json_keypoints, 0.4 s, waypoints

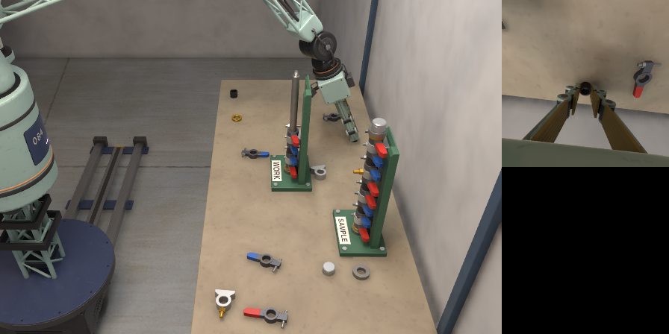R 1095 184 36, 41 -1 -91, 2 100 0, 27. Base. Camera 777 -1170 977, -1 78 -63, 100 1 -1
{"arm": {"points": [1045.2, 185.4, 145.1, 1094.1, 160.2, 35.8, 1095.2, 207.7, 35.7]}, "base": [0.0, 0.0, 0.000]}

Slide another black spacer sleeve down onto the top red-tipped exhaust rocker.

{"arm": {"points": [997.8, 163.9, 278.2, 1046.3, 143.0, 168.8, 1047.5, 181.0, 168.7]}, "base": [0.0, -0.1, 0.000]}
